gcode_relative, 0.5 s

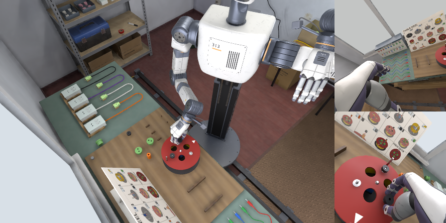R 395 -104 102, 0 1 -100, 89 -46 0, 21, tips 13 27 124, 24 62 125, 6 63 126, -9 41 57, -22 40 52. L 250 301 568, 0 0 -100, -100 0 0, 96, tips 15 12 123, 21 -106 124, 4 -106 125, -13 -107 122, -28 -104 102. Base. Camera 908 164 1177, -49 -32 -81, -46 89 -7

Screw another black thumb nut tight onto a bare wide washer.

T1 G91 G1 X0.1 Y-0.2 Z0.3 A-0.2 B0.2 C34.6 S32.7
T1 M100 (thumb) 1.1 -3.1 0.0
T1 M100 (index) 0.3 7.8 0.1
T1 M100 (middle) 0.5 7.2 -0.7
T1 M100 (ring) 0.0 -2.6 4.9
T1 M100 (little) 0.8 -1.0 4.9
